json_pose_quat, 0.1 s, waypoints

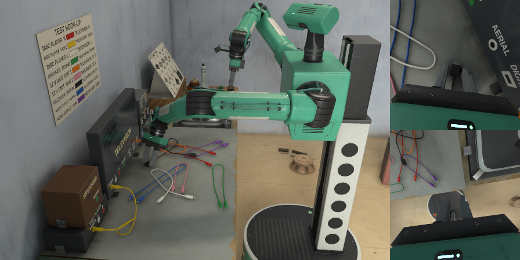R 373 -198 269, 15 0 -99, 0 -100 0, 22. L 719 136 15, 27 42 -86, 84 -54 0, 32. Base. Camera 357 1402 809, 11 -89 -44, -99 -11 -2
{"right": {"position": [0.373, -0.198, 0.269], "rotation": [0.002, -0.997, 0.002, -0.073], "gripper": 0.022}, "left": {"position": [0.719, 0.136, 0.015], "rotation": [0.124, -0.849, -0.461, -0.228], "gripper": 0.032}, "base": [0.000, 0.000, 0.000]}

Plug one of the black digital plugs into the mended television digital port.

{"right": {"position": [0.373, -0.197, 0.270]}, "left": {"position": [0.719, 0.136, 0.013], "rotation": [0.123, -0.849, -0.462, -0.226], "gripper": 0.000}, "base": [0.000, 0.000, -0.001]}
